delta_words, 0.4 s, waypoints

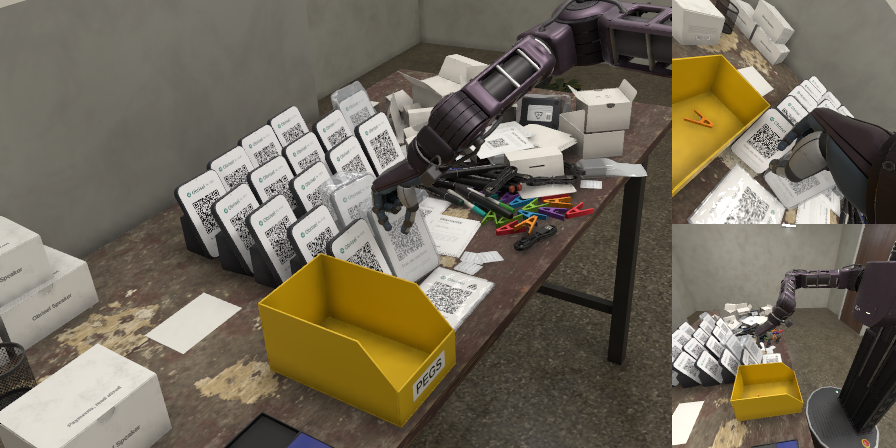R 30 589 992, -1 100 0, -87 -1 50, 7, tips 12 25 104, 13 53 105, 5 36 63, -8 34 56, -18 33 50. Camera 1521, -5 50 86, 99 10 0

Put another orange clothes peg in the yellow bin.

R right 115 down 9 away 103 cw 12t500500500i500500500m500500500r500500501l500500500
